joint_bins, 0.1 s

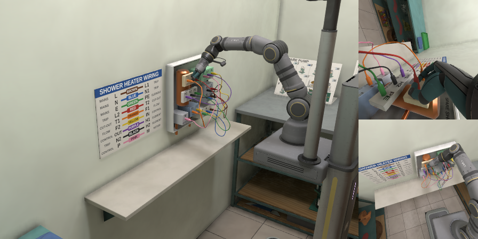R joints -9 25 -15 73 -127 -74 51, 563 111 359, 49 12 -87, -23 97 0, 1, tips 19 30 90, 16 48 91, 5 38 53. Torso joints 589. Base. Camera -478 1497 835, 59 -72 -37, -77 -63 1

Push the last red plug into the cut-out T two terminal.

128 127 128 129 128 128 128 0 128 128 128 128 128 128 128 128 128 128 128 128 128
